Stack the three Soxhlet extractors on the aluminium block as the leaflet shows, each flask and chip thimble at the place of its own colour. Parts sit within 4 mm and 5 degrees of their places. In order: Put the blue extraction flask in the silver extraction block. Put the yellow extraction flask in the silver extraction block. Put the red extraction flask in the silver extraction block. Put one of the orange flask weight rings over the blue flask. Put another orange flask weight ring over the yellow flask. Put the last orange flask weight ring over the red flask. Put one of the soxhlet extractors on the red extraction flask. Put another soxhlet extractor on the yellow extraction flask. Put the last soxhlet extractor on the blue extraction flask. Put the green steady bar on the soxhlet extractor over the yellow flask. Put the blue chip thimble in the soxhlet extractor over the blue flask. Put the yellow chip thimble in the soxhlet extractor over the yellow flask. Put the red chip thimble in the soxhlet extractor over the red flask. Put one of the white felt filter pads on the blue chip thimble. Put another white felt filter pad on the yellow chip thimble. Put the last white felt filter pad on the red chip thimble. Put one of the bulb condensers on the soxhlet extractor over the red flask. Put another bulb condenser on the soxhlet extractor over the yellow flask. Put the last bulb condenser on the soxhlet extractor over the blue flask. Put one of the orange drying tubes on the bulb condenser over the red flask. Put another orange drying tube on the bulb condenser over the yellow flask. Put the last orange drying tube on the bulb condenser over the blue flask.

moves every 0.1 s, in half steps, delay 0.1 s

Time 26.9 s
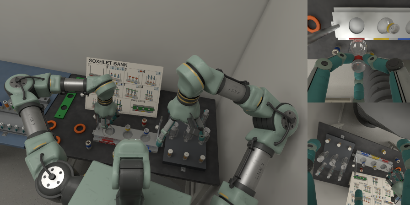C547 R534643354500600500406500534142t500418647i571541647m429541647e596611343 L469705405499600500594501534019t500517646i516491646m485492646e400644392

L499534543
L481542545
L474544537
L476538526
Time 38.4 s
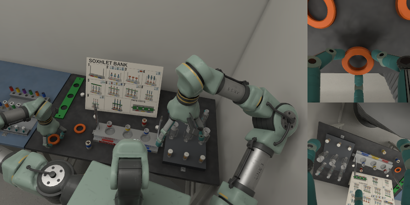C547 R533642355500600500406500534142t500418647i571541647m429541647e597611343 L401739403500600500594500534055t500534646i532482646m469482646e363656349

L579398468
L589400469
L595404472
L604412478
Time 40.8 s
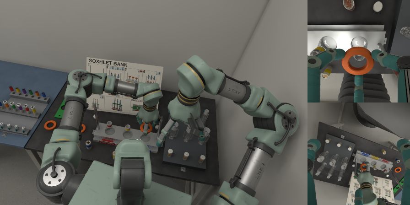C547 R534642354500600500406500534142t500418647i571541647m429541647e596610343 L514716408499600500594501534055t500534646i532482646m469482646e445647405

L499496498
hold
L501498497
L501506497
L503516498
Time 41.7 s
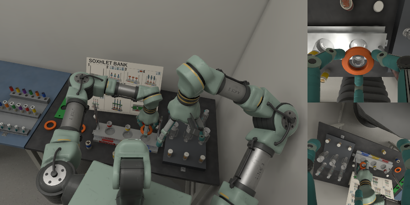C547 R534642354500600500406500534142t500418647i571541647m429541647e596610343 L515721408500600500594500534055t500534646i532482646m469482646e446650405

L499548498
L499544498
L499526498
L500510496
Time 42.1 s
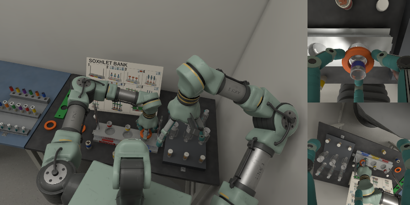C547 R534642354500600500406500534142t500418647i571541647m429541647e596610343 L515729408500600500594500534055t500534646i532482646m469482646e446655405

hold
hold
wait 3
L499498498
hold
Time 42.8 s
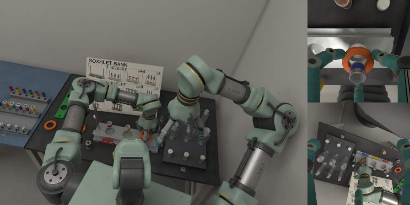C547 R534642354500600500406500534142t500418647i571541647m429541647e596610343 L515730408500600500594500533055t500534646i532482646m469482646e446656405

hold
L499496498t500495499i494503499m506503499
Lt500501500i499500500m501500500
L499494498t500502500i501499500m499499500
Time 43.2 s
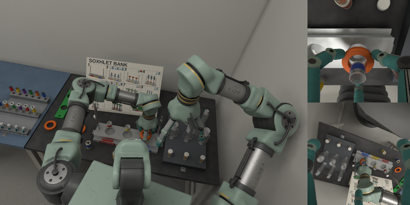C547 R534642354500600500406500534142t500418647i571541647m429541647e596610343 L515730408500600500594500533055t500535646i532482646m469482646e446656405

L499494498t500503500i502499500m498499500
L499482498t500503500i503498500m497498500
L497470499t500508500i506496500m494496500
L492456505i505497500
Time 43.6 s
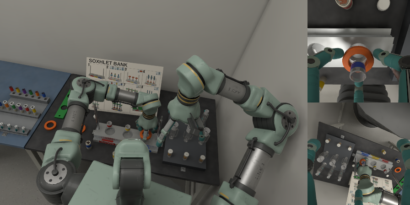C547 R534643354500600500406500534142t500418647i571541647m429541647e596610343 L515729408500600500594500534062t500539647i534480647m466480647e446656405

L479450515
L458444531m498499500
L435438547
L419438560
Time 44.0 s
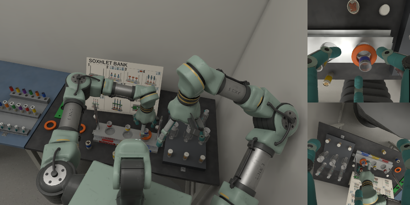C547 R534642354500600500406500534142t500418647i571541647m429541647e596610343 L510720412500600500594500533073t500545647i538478646m462478646e442650405

L409440566
L403444567
L401448568
L398454568
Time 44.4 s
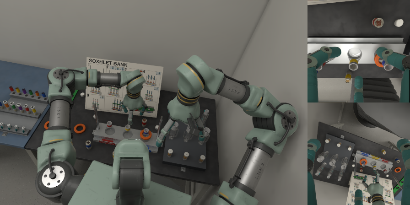C547 R533642354500600500406500534142t500418647i571541647m429541647e596611343 L494710424500600500594500534073t500545647i539478646m461478646e429643403

L396462567
L392468565
L387476561
L383486554
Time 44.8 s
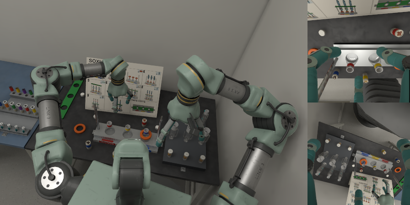C547 R533642354500600500406500534142t500418647i571541647m429541647e596611343 L476704436500600500594500534073t500545647i539478646m461478646e417639399

L381494548
L379506537
L378516526
L376526513
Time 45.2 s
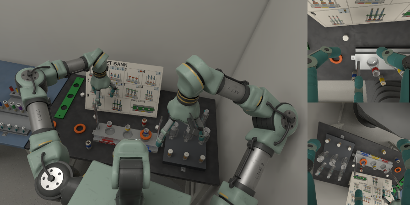C547 R533642354500600500406500534142t500418647i571541647m429541647e596611343 L454704445500600500594500533073t500545647i539478646m461478646e407639394

L374532503
L376536490
L379540479
L381540471
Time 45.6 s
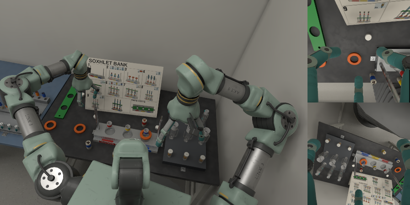C547 R533642354500600500406500534142t500418647i571541647m429541647e596611343 L432710445500600500594500534073t500545647i539478646m461478646e395643388

L384540464
L385542458
L387544455
L389548454
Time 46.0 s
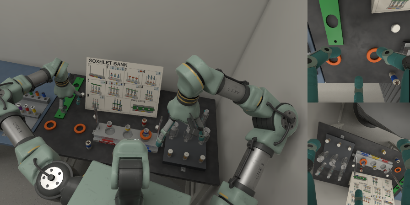C547 R533642354500600500406500534142t500418647i571541647m429541647e596611343 L411718439500600500594500533073t500545647i539478646m461478646e382647378

L393552453
L404556456
L418560459
L443556469
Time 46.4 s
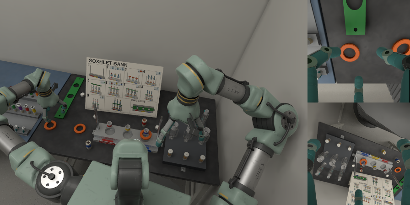C547 R533642354500600500406500534142t500418647i571541647m429541647e597611343 L393728432500600500594500533073t500545647i539478646m461478646e373652367

L467548481
L486528490
L497512495
hold
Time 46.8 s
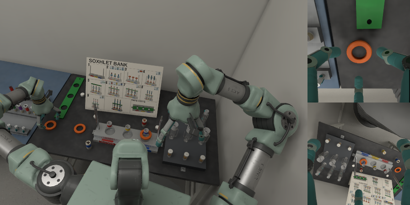C547 R533642354500600500406500534142t500418647i571541647m429541647e597611342 L387736429500600500594500533073t500545647i539478646m461478646e371655363

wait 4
L502494496
hold
hold
L503496498
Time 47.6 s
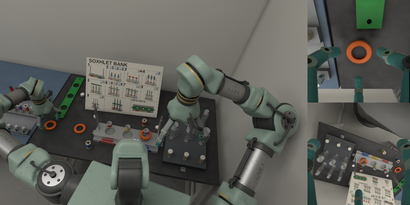C547 R533642354500600500406500534142t500418647i571541647m429541647e597611343 L387737428500600500594500534073t500545647i539478646m461478646e370655363

hold
hold
L501508497
L501518497
L501532497
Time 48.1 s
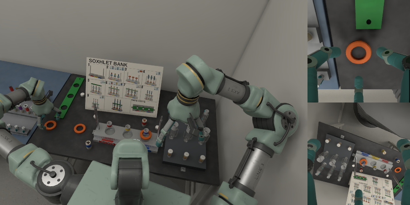C547 R533642354500600500406500534142t500418647i571541647m429541647e597611343 L387737429500600500594500534073t500545647i539478646m461478646e371655363

L502540499
L502538499
L501532497
L501518497
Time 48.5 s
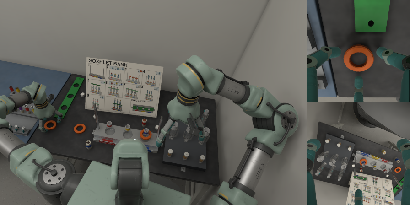C547 R533642354500600500406500534142t500418647i571541647m429541647e597611343 L387744429500600500594500534073t500545647i539478646m461478646e372657365

hold
hold
Lt500496500i497502500m504502500
Lt500488500i490506500m510506500
Lt500488500i490506500m510506500
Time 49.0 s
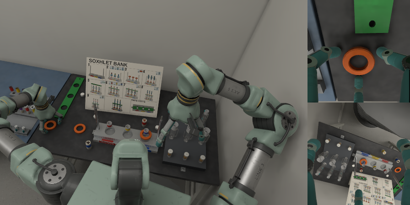C547 R533642354500600500406500534142t500418647i571541647m429541647e597611343 L387746429500600500594500534073t500544647i538478646m462478646e372657366

Lt500499500i499501500m501501500
Lt500498499i496502499m504503499
Lt500493498i491505497m509506497
Lt500490497i488507496m512507496
hold
Lt500492498i490506497
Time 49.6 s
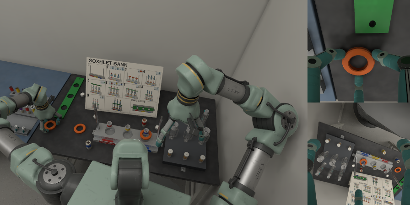C547 R533642354500600500406500534142t500418647i571541647m429541647e597611343 L387746429500600500594500534055t500535646i531482646m469482646e372657366

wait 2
L504484495
L509468492
L527450483
L546440472
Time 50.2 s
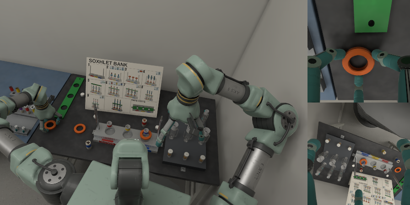C547 R533643355500600500406500534142t500418647i571541647m429541647e597611343 L388745428500600500594500533055t500535646i531482646m469482646e372657365

L567430461
L584424453
L594424446
L599426443
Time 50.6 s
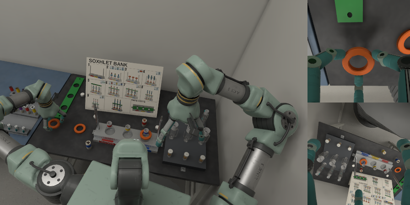C547 R533642354500600500406500534142t500418647i571541647m429541647e597611342 L396736424500600500594500533055t500535646i531482646m469482646e369655361

L600430445e506482510
L603432446e513480518
L604434447e521478530
L607436448e526476538
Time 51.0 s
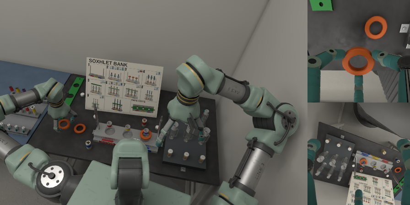C547 R533642354500600500406500534142t500418647i571541647m429541647e597610343 L415722414500600500594500534055t500535646i531483646m469482646e369652361

L608436450
L610438453
L615444457
L619450464i489505497
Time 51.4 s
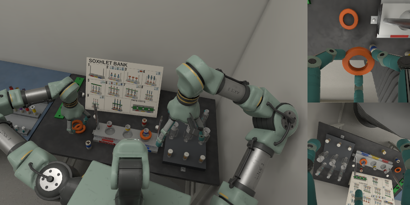C547 R533642354500600500406500534142t500418647i571541647m429541647e597611343 L434711405500600500594500534055t500535646i531483646m469482646e374648368

L623458475
L627468485
L628484501e608474583
L629498514
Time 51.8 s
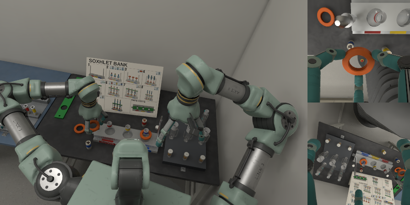C547 R533642354500600500406500534142t500418647i571541647m429541647e597611343 L455704401499600500594501534055t500535646i531482646m469482646e388642382

L624512529
L618524538
L607536544
L593544544
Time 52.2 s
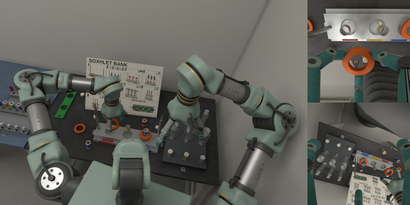C547 R533642354500600500406500534142t500418647i571541647m429541647e596611343 L477706405499600500594501534055t500535646i531482646m469482646e408640395

L569544535
L543538523
L521524511
hold
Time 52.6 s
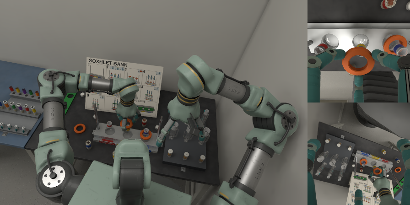C547 R534643355500600500406500534142t500418647i571541647m429541647e596610343 L490714412499600500594501534055t500535646i531482646m469482646e422645401

hold
hold
hold
L501506497
L502518499500502500500
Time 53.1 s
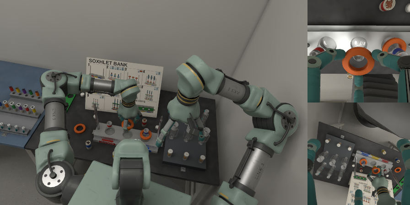C547 R533642354500600500406500534142t500418647i571541647m429541647e596610343 L491716413500600500594500534055t500535646i531482646m469482646e423646401

L502528499
L502530499
L501538497
L501546497
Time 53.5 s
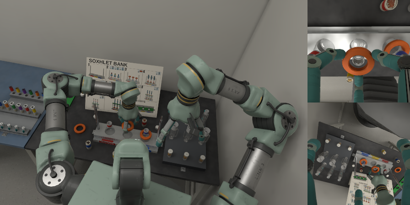C547 R533642354500600500406500534142t500418647i571541647m429541647e596611343 L491719413500600500594500533055t500535646i531482646m469482646e423649402

L500548496
L501542497
L501526497
hold
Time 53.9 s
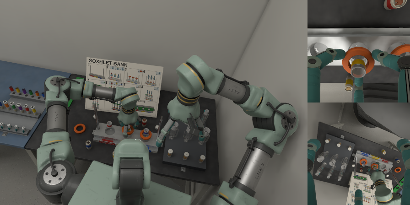C547 R533642354500600500406500534142t500418647i571541647m429541647e596611343 L491728413500600500595500533055t500535646i531482646m469482646e424654402

hold
hold
Lt500494498i492503498m508505498
Lt500498500i497501500m503502500
Lt500501500i501500500m499500500
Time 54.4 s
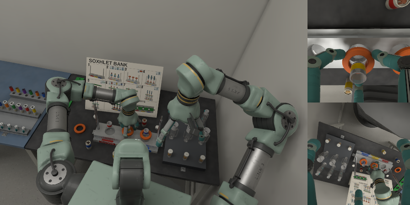C547 R533642354500600500406500534142t500418647i571541647m429541647e596611343 L491730413500600500594500533055t500535646i531482646m469482646e424655402

L501492497t500502500i502499500m498499500
L501480497t500503500i503499500m498498500
L499462498t500504500i503498500m497498500
L493442504t500507500i505497500m495497500
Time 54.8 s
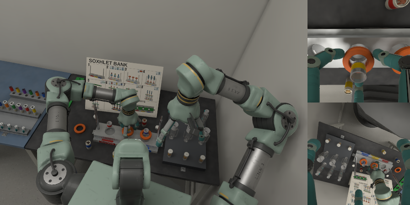C547 R533642354500600500406500534142t500418647i571541647m429541647e596611343 L491730413500600500594500533060t500537646i533481646m467481646e424654402

L487428513i505497500
L473424529
L460426546
L443436564
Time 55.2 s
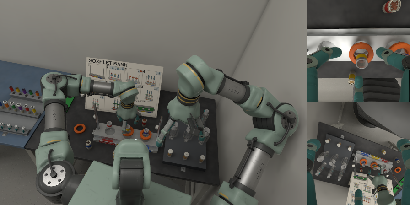C547 R533642354500600500406500534142t500418647i571541647m429541647e596611343 L489719415500600500595500533072t500544646i538478646m462478646e421648401

L430446576
L419460586
L414470586
L411484584
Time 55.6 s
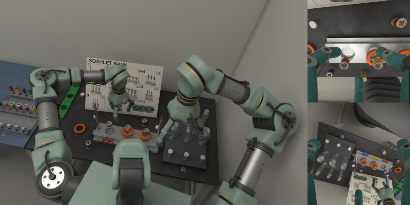C547 R533642354500600500406500534142t500418647i571541647m429541647e596611343 L480710426500600500594500533073t500544646i538478646m462478646e414642398

L410494575
L413506557
L416516536
L415530508
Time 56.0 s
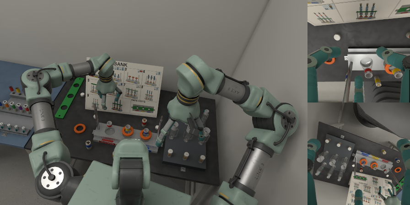C547 R533642354500600500406500534142t500418647i571541647m429541647e596611343 L462708442500600499594500533073t500544646i539478646m462478646e409641396

L412538487
L411548463
L410554445
L414560433
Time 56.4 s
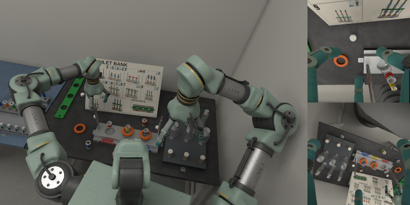C547 R533642354500600500406500534142t500418647i571541647m429541647e596611343 L447714442500600500595500533073t500544646i539478646m462478646e399645391

L418564428
L430568433
L443568441
L462562458
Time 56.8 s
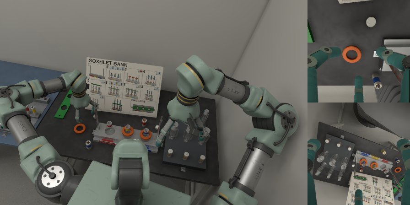C547 R533642354500600500406500534142t500418647i571541647m429541647e596611343 L432726430500600500594500533073t500544646i539478646m462478646e385651380

L479550473
L492530486
hold
hold
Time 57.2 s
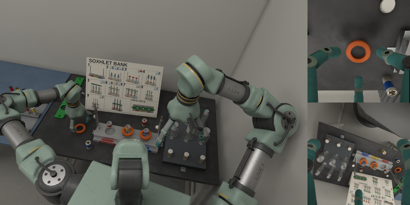C547 R533642354500600500406500534142t500418647i571541647m429541647e597611342 L427736425500600500595500533073t500544646i539478646m462478646e381655376

hold
L501508497
L499520498
L501534497500498500500
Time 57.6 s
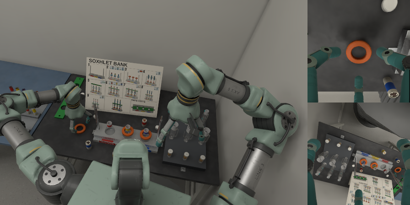C547 R533642354500600500406500534142t500418647i571541647m429541647e596611343 L426737425500600500594500533073t500544646i539478646m462478646e380655376

L502540499
L502538499
L501532497
L501518497
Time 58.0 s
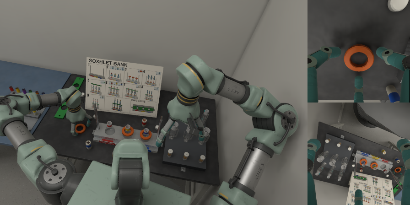C547 R533642354500600500406500534142t500418647i571541647m429541647e596611343 L426744425500600500594500534073t500544646i539478646m462478646e382658377

hold
hold
Lt500496500i497502500m503502500
Lt500488500i490506500m510506500
Lm510506500
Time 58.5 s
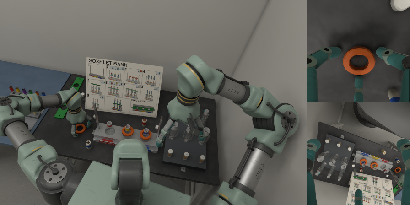C547 R533642354500600500406500534142t500418647i571541647m429541647e596611343 L426746425500600500594500534072t500544646i538478646m462478646e382659378

Lt500497500i497502500m503502500
Lt500499499i497502499m503502499
Lt500495498i493504498m508505497
Lt500491498i489506497m511507497
Lt500492498
Lt500490498i489507497m512507497
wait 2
L503482501
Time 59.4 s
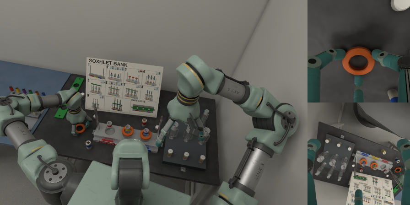C547 R533642354500600500406500534142t500418647i571541647m429541647e596611343 L426746425500600500594500534055t500535646i531482646m469482646e382659378

L506466506
L521444522e515474517
L536432539
L555422558
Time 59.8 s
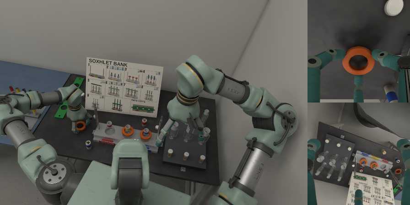C547 R533642354500600500406500534142t500418647i571541647m429541647e596611343 L428741427500600500594500534055t500535646i531482646m469482646e382657378

L567418567
L580416568
L589416560
L599420542
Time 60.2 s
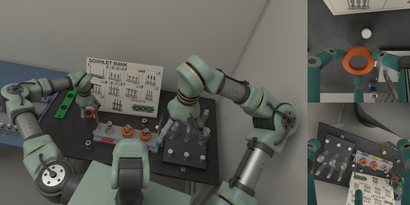C547 R533643355500600500406500534142t500418647i571541647m429541647e597611343 L440727439500600499594500534055t500535646i531482646m469482646e392651387

L604422520
L607426495
L604432473
L591446453m511508497
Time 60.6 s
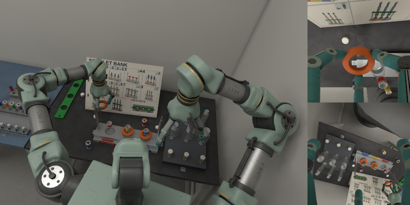C547 R533642354500600500406500534142t500418647i571541647m429541647e596611343 L458715443500600500594500534055t500535646i531482646m469482646e405645394

L575458439
L550476429
L530490423
L507510416
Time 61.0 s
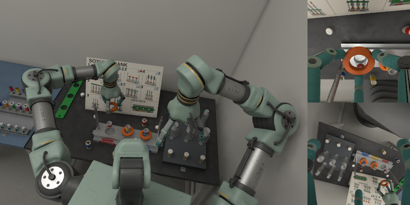C547 R533642354500600500406500534142t500418647i571541647m429541647e596610343 L470708432500600500594500534055t500535646i531482646m469482646e410641396

L489524415
L482534429
L483532449
L489522471
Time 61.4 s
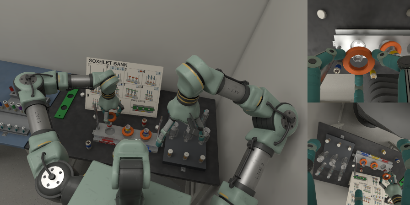C547 R533642354500600500406500534142t500418647i571541647m429541647e596610343 L468713419500600500594500534055t500535646i531482646m469482646e404643394

hold
hold
hold
hold
L501508497
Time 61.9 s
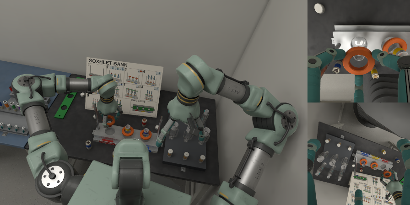C547 R533643354500600500406500534142t500418647i571541647m429541647e596611343 L468715417500600500594500534055t500535646i531482646m469482646e402645393

L501520497
L502530496
L503532498
L502538499
